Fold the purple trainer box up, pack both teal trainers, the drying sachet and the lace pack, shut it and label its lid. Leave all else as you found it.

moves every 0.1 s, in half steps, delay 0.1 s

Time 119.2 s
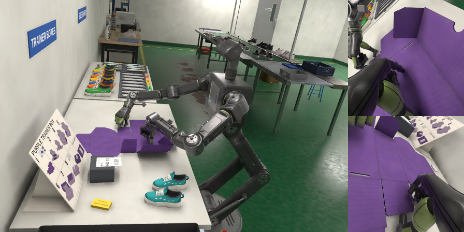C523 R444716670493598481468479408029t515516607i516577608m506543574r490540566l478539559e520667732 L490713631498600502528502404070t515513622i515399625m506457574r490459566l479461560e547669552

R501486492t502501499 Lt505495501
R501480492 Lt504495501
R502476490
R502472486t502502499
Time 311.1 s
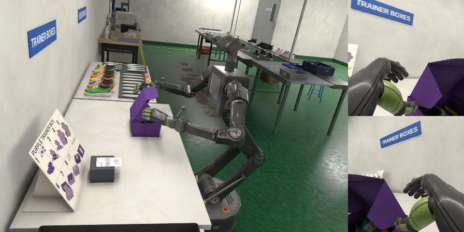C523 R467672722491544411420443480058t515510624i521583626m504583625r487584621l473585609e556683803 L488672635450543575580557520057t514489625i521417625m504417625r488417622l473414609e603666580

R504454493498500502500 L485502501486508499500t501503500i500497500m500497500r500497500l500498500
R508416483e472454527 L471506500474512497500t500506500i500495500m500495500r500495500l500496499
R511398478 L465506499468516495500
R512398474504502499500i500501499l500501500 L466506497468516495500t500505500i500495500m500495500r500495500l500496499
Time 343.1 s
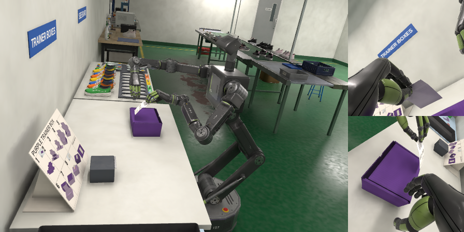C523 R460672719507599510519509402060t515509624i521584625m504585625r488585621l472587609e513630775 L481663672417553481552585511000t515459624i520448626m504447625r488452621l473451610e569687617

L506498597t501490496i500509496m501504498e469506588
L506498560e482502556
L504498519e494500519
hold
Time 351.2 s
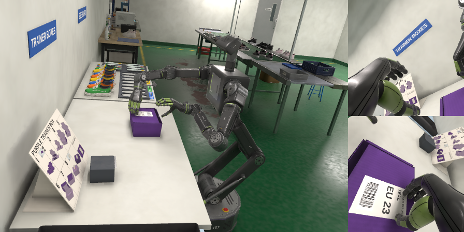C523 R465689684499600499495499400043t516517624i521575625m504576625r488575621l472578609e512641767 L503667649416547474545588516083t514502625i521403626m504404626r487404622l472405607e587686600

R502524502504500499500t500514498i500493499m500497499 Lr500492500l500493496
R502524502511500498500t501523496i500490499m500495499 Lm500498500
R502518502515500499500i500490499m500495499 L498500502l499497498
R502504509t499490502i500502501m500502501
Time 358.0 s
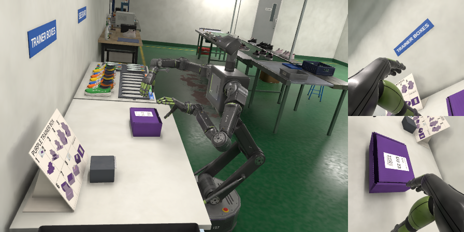C523 R479673733500600500463500407096t515488623i521604625m504606625r487607622l473602604e535632813 L504666647416547475545588515096t515512623i521394624m504394625r487393622l472397603e590683595

done
